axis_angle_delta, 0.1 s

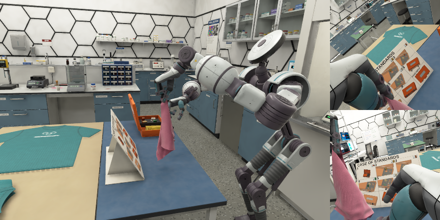R 709 87 1041, 12 75 -65, 99 -3 15, 20, tips 22 30 153, 23 86 155, 8 54 92. L 795 255 1191, 1 -1 -100, -98 22 -1, 0, tips 14 -59 150, 32 -57 153, 9 -56 79. Base. Camera 903 1322 1445, -10 -95 -28, -99 10 3

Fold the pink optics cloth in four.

right position: 0.0 0.0 -2.8; rotation: 0.83 0.22 -0.51 9.6; gripper: 2.0; thumb: 0.0 0.0 0.0; index: 0.0 0.2 0.1; middle: 0.1 0.0 0.1
left position: 0.0 0.0 0.0; rotation: 0.98 -0.13 0.16 0.1; thumb: 0.9 -1.1 -0.4; index: -0.4 1.2 -0.6; middle: 0.0 0.0 0.0
base: 0.0 0.0 0.0
